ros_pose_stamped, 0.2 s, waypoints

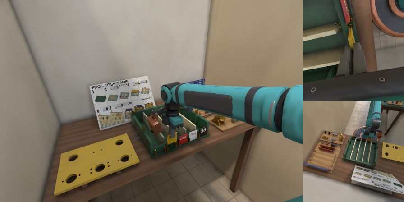R 395 29 899, 0 0 -100, -100 2 0, 4. Base. Camera -72 333 1354, 83 -36 -43, -43 -90 -6
pose: {position: {x: 0.3951, y: 0.0292, z: 0.8993}, orientation: {x: -0.700, y: 0.714, z: 0.000, w: 0.001}}
gripper: {position: 0.0038}
base: {forward: 0.0000, left: 0.0000, turn_left: 0.000}

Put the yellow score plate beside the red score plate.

pose: {position: {x: 0.3959, y: 0.0291, z: 0.8924}, orientation: {x: -0.700, y: 0.714, z: 0.003, w: 0.004}}
gripper: {position: 0.0000}
base: {forward: 0.0000, left: -0.0001, turn_left: 0.000}
